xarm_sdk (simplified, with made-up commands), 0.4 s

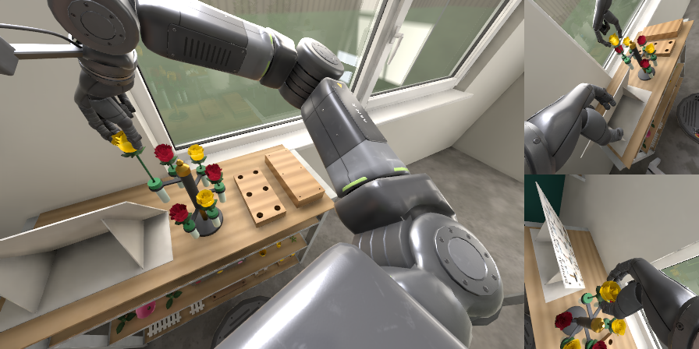R 449 10 383, -2 -1 -100, 87 50 -2, 40, tips 15 19 124, 23 73 125, 6 74 125, -10 41 60, -21 40 55. L 313 299 402, 0 0 -100, -71 71 0, 46, tips 15 -16 124, 24 -77 125, 6 -78 125, -10 -40 66, -21 -39 59. Base. Head -35 47. Camera 57 -44 589, 56 -40 -73, -58 -82 0
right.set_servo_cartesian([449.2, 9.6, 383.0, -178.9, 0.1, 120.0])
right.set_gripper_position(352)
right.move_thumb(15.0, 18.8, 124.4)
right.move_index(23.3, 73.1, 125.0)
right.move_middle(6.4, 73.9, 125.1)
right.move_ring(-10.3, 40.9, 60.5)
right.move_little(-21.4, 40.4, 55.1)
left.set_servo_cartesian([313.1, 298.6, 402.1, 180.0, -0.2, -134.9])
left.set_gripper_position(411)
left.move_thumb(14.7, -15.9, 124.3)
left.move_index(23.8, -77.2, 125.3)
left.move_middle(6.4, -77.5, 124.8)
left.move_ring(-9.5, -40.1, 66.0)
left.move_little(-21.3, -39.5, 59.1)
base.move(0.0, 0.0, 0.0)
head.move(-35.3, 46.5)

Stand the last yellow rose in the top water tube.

right.set_servo_cartesian([448.7, 11.7, 339.7, -178.6, 0.5, 120.1])
right.set_gripper_position(220)
right.move_thumb(15.4, 22.6, 124.0)
right.move_index(23.1, 71.3, 124.8)
right.move_middle(6.4, 72.5, 124.2)
right.move_ring(-10.4, 41.1, 60.1)
right.move_little(-21.0, 40.4, 55.2)
left.set_servo_cartesian([313.2, 298.6, 402.0, 180.0, -0.3, -134.9])
left.set_gripper_position(413)
left.move_thumb(14.8, -15.7, 124.5)
left.move_index(23.8, -77.0, 125.3)
left.move_middle(6.4, -77.4, 124.9)
left.move_ring(-9.5, -40.1, 65.9)
left.move_little(-21.1, -39.5, 59.1)
